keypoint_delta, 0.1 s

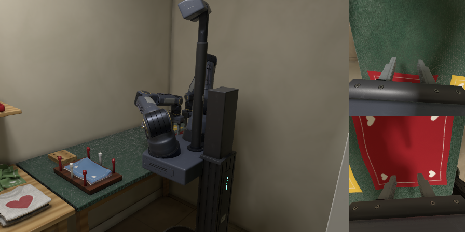R 129 590 1839, 0 100 0, 77 0 -63, 45. L 27 592 1714, 0 100 0, -77 0 64, 45. Base. Camera 680, 1 27 96, 100 -4 0

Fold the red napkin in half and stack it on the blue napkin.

R500500500 L500500501 B500446500
